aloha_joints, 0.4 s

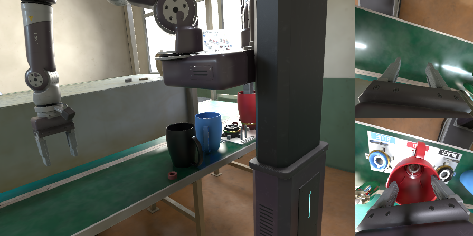R joints 49 43 33 85 0 19 -72, 316 -483 942, 0 0 -100, -39 92 1, 86. L joints 51 59 0 112 0 9 -46, 288 474 939, 0 0 -100, -9 100 0, 66. Torso joints 868. Base. Camera -455 627 1197, 76 -60 -25, -64 -76 -9
[0.898, 1.025, 0.007, 1.957, -0.005, 0.157, -0.805, 0.70, 0.856, 0.754, 0.583, 1.476, 0.000, 0.335, -1.259, 0.92, 0.868, 0.000, 0.000, 0.000]

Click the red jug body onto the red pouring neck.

[0.897, 1.024, 0.007, 1.958, -0.007, 0.157, -0.803, 0.70, 0.858, 0.762, 0.581, 1.469, 0.012, 0.338, -1.272, 0.72, 0.868, 0.000, 0.000, 0.000]
